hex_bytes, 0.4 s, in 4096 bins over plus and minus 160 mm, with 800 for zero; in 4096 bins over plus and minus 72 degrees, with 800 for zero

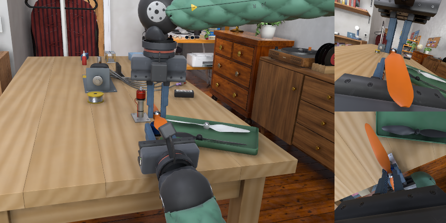R -13 228 641, 0 100 0, 100 0 5, 16. L -12 267 638, -27 -17 95, 96 0 27, 28. Camera 341, 1 33 94, 100 -4 0

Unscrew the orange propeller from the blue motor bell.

8008008007FF8002FDFFF800800800800800800FFF
